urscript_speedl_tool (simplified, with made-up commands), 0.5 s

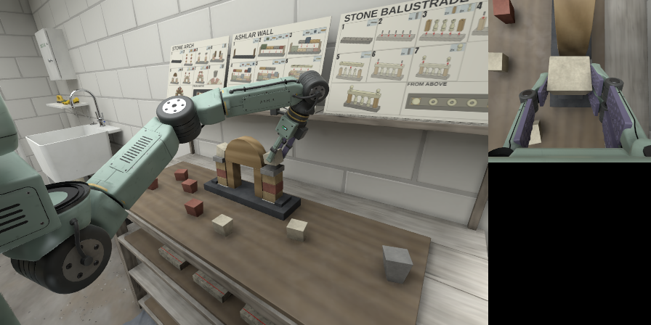R 88 275 748, -38 87 31, 64 0 77, 49. Base. Camera 498, -2 37 93, 100 7 0

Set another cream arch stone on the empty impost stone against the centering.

speedl(in_tool([0.000, 0.007, 0.005, 0.00, 0.01, 0.01]), a=5)
rq_move(165)
set_base([0.000, 0.000, 0.000])
